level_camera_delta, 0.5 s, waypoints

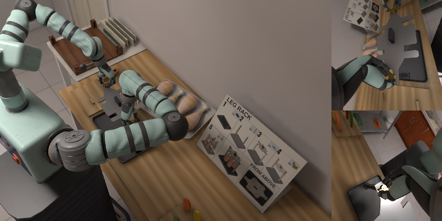R -138 1022 792, 20 94 28, -53 34 -77, 21, tips 11 22 105, 18 55 105, 4 56 106. L -282 1023 1006, -34 94 8, -91 -35 21, 20, tips 14 -23 104, 18 -56 105, 3 -55 106. Base. Camera 1262, 0 77 64, 100 0 0

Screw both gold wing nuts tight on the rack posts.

R499500500500556501486t503503500i500500499m499497499 L500500497499634500498t498498500i500500500 B500500500
